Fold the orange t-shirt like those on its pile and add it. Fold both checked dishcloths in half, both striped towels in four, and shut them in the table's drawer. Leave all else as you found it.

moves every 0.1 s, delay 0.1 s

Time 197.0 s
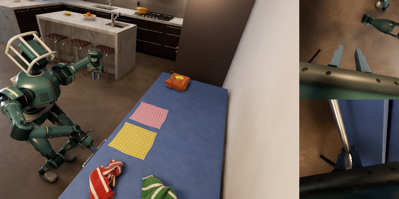C534 R438750446567569472563427474012e357673415 L417675561500600500402500521031e405650629

R466501513502500506500e493494494
R465501514502500506500e494494495
R465501514503500507500
R465501514503499508500
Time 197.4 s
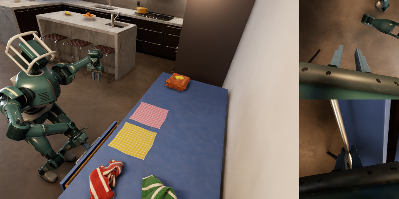C534 R426751451562574474568433471012e354670413 L417675561500600500402500521031e405650629

R465502514503499508500
R464502514503500508500
R464502514503500509500
R464502514503500510500e497493497
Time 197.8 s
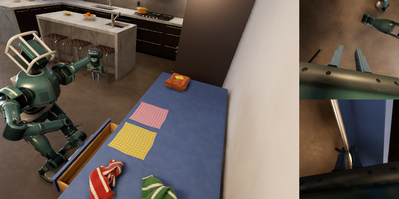C534 R412751457555581477574441469012e352669411 L417675561500600500402500521031e405650629

R465502514504499509500e498494500
R466502514503499509500
R468502513503500508500
R472502511503500507500
